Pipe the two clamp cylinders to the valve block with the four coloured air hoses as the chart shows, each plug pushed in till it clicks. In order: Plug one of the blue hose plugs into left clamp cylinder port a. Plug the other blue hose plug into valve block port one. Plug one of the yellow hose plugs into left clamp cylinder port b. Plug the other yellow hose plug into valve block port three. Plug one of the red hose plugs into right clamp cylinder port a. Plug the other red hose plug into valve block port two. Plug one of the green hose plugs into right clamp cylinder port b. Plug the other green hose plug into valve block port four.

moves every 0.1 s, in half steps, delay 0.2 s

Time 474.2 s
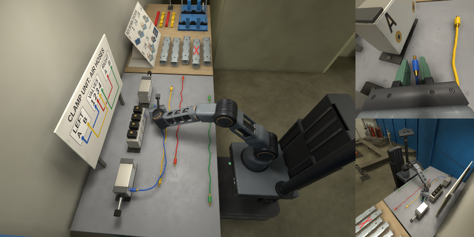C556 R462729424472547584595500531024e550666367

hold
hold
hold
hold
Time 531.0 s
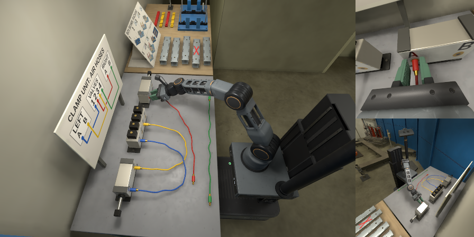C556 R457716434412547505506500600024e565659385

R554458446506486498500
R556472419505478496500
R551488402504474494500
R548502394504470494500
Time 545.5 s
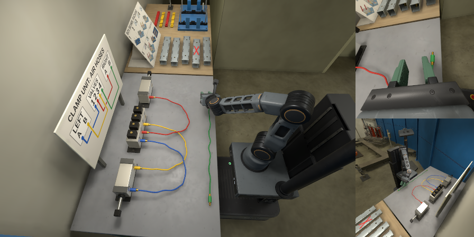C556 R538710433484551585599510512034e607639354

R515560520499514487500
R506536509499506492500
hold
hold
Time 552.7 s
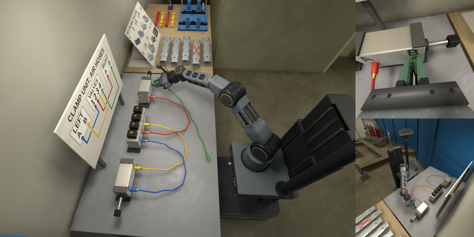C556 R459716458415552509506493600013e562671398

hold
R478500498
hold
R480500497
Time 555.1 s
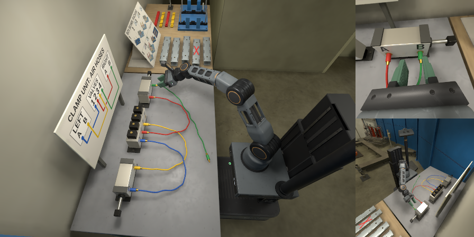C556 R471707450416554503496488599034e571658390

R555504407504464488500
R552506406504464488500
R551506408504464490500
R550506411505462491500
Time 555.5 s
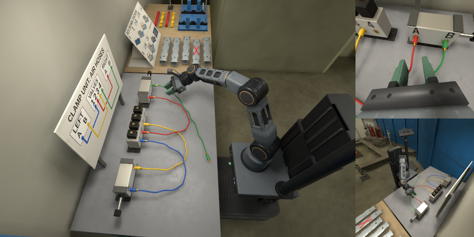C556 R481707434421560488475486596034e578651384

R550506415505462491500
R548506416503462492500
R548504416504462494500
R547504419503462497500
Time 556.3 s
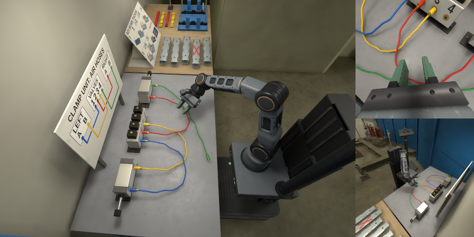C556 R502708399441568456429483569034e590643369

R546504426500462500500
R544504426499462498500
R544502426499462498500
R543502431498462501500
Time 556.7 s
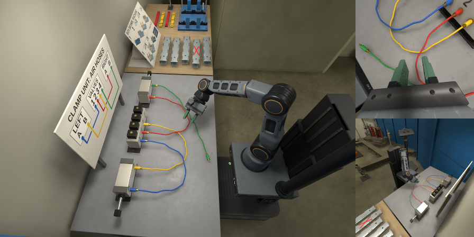C556 R511709383455568443414483547034e595641364

R545502430496462501500
R543502431496462500500
R543502431496462500500
R542506433496464500500
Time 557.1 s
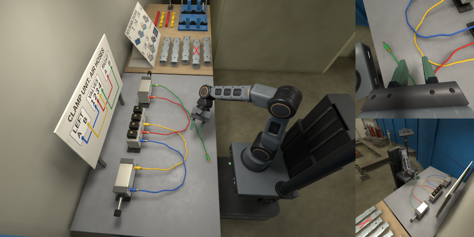C556 R521709369472567432404483523034e598640360

R541510436492464497500
R539520441491464493500
R533530448489466489500
R529540458485470484500
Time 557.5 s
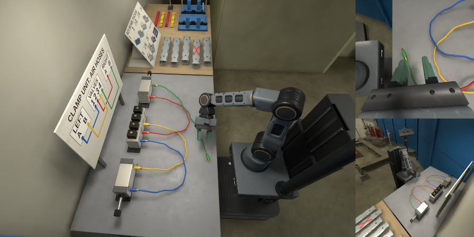C556 R531712353494564423401485495034e600639357

R523546467484474481500
R515548479485480480500
R509544485486486482500
R503526492
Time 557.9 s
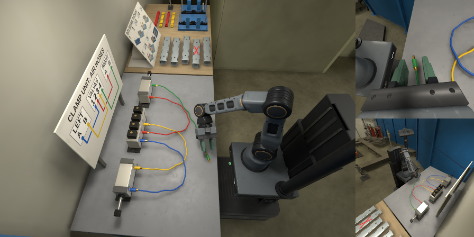C556 R536721346517555418403496477034e589641361

R501510497499498496500
hold
hold
hold
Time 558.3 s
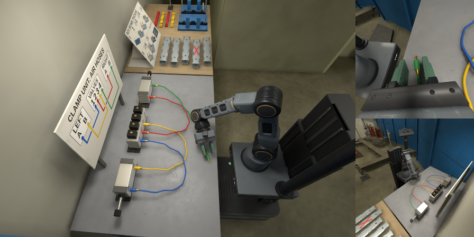C556 R536725345522551417403500474034e585643363

hold
R498502501
R499506498
R499510496500500500490
R500512496
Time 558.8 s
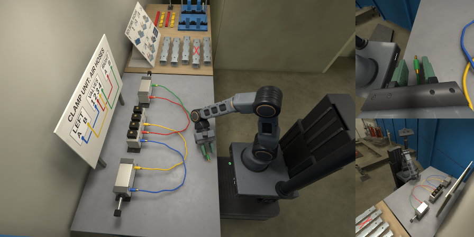C556 R536725345522551417403500474034e584643363

R499512496
R500510496
R501510497
R501512497
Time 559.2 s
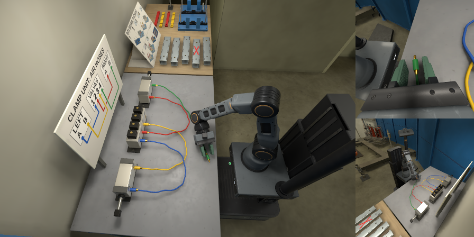C556 R536727344522551417403500474028e583644363

R501512497
R500512496
R500500500
hold
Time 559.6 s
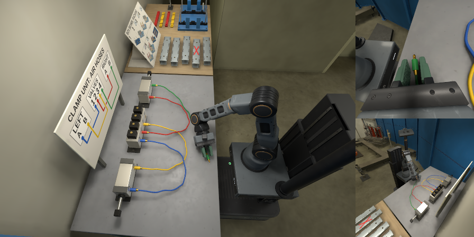C556 R536729344522551417403500474024e582644364

hold
hold
hold
hold
R500500500500500500476
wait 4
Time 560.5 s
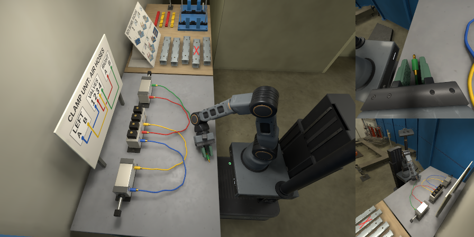C556 R536729344522551417403500474024e582644364

hold
hold
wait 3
R494484502503506507500
R490466506509514516500
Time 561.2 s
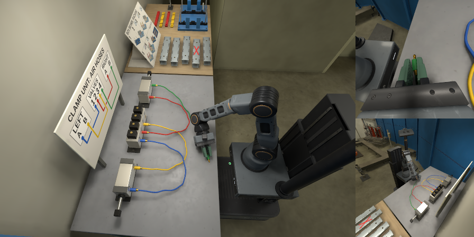C556 R536729344522551417403500474013e582644364

R484454509511522522500
R480454510512528523500
R474456515511530522500
R471458518508532520500
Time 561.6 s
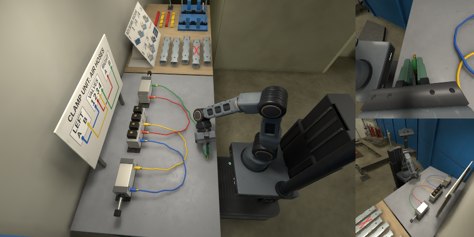C556 R533722345506558419402490485013e594640359

R464462523507534519500
R460468529504536516500
R453474534503538512500
R452484537501538508500
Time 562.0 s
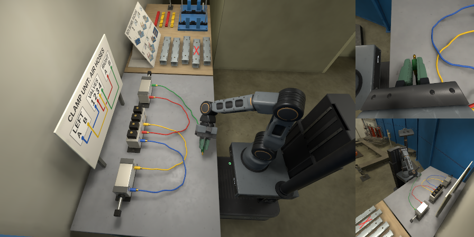C556 R527713349479562424403476508013e604639355

R450490537499540507500
R448494538496540506500
R449498540494540502500
R451500539494540500500
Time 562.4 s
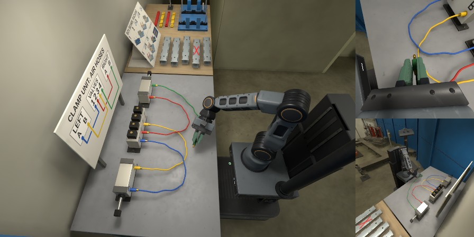C556 R516710357455559433411471535013e604639355

R449500540494540500500
R450500542494538500500
R448500542492538501500
R450500542492540501500
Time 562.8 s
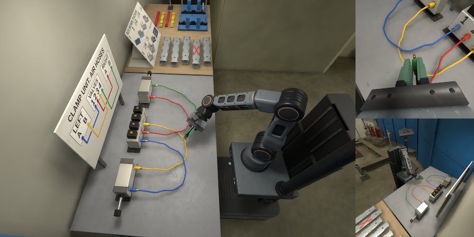C556 R506710365437556446424473559013e601639357

R448500542491540499500
R448500542491538499500
R447502545489538500500
R447500545489540500500
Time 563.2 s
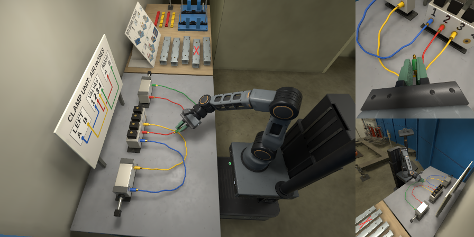C556 R496710373426554460441477578013e598640359

R446500548489538500500
R446500548487538501500
R441502547487538501500
R440504548487538501500
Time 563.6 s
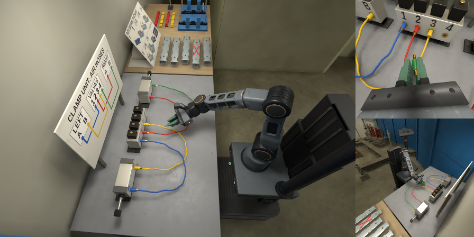C556 R484710384417551480468485594013e590641362

R433510547487536501500
R431516543485534500500
R438524529488526498500
R453526517491518499500
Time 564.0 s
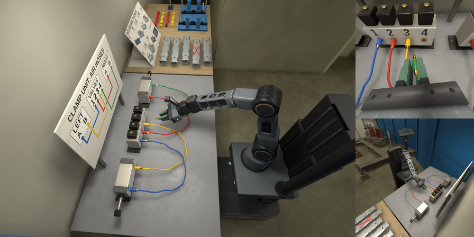C556 R472711393414550496491493599013e583644365

R472518505
hold
R497500499500500500500
R500500500
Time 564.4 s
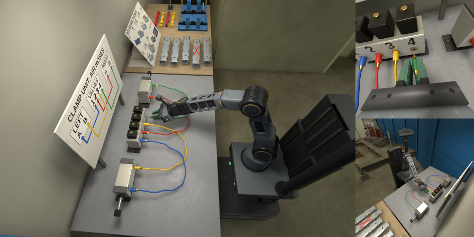C556 R462716397414551504505500600014e574648367

hold
R500500500
R490500502
R482500503
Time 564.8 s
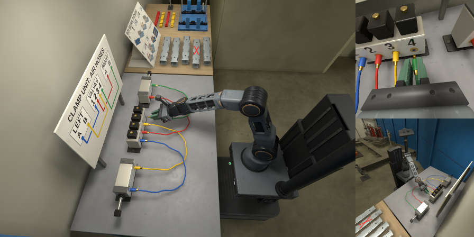C556 R462716397414551504505500600014e574648367

R479500502
R481500501
R481500501
R481498501
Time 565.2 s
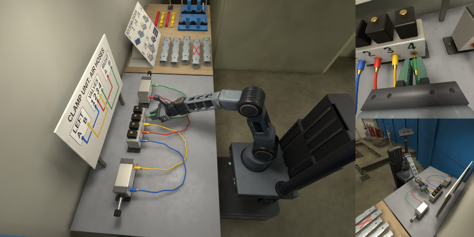C556 R459716397414551504505500600014e571650368

R478498500
R477498501
R478496500
R477498501
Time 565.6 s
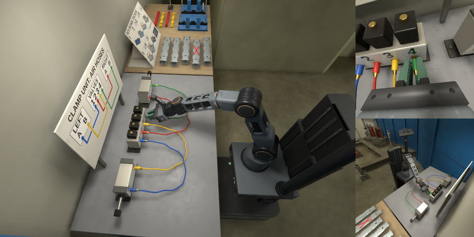C556 R456716397414551504505500600014e569651369

R477498501
hold
hold
R492498501
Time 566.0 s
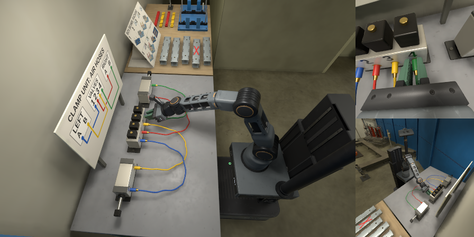C556 R455716397415552504505500600014e568651369

R498498501
R502498499
R504500500
hold
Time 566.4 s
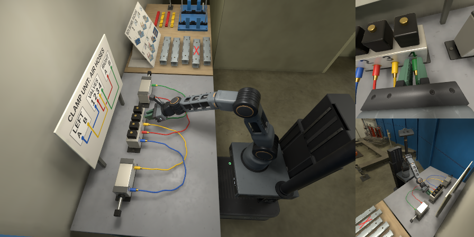C556 R455716397414551504505500600014e568651369

hold
R500500500500500500500
hold
hold
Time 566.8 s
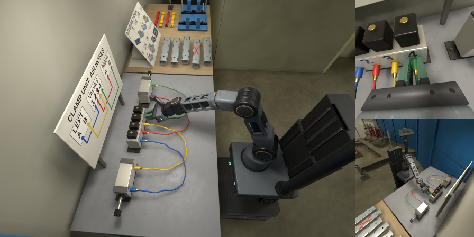C556 R455716397414551504505500600014e569651369

hold
R502500499500500500510
hold
hold
hold
